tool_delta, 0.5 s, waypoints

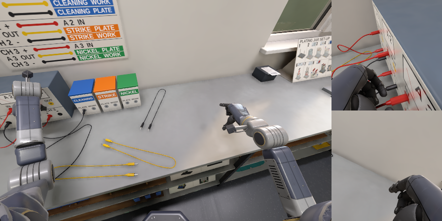R 276 473 422, -15 87 47, 0 -48 88, 72, tips 15 -12 123, 16 105 124, 6 44 74, -10 40 66, -21 39 60. L -627 469 445, -11 89 45, 95 -3 30, 9, tips 18 -29 108, 18 -64 108, 6 -43 71, -10 -41 64, -22 -39 58. Base. Head 0 46. Camera 581, 0 72 70, 100 0 0

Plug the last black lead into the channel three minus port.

R500500500500500500499t500500500i500500500m500500501r500500501l500500500 L499503489499501501501t500500499i500499500m500500502r500501502l500500500 B500500500 E500500
